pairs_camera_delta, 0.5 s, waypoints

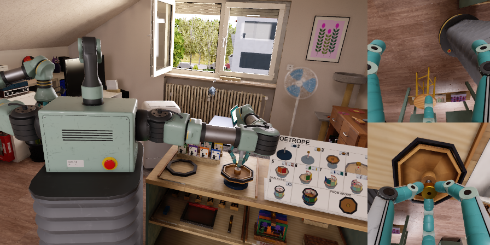R 262 188 1227, -6 95 31, 81 22 -54, 22, tips 0 -18 146, 17 10 146, -17 9 146. L -616 -15 1179, -6 94 34, 99 2 11, 142, tips 0 82 147, 71 -41 147, -71 -41 147. Base. Camera 1588, 6 -94 -34

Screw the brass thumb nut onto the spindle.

R: position x=-1 y=+7 z=+2 rotation rx=+1.0 ry=-14.1 rz=-4.9 grip=-15 thumb thumb_x=+0 thumb_y=+10 thumb_z=-4 index index_x=-13 index_y=-8 index_z=-6 middle middle_x=+12 middle_y=-7 middle_z=-6 | L: position x=+0 y=+0 z=+0 | base forward=+0 left=+0 turn_left=+0.0
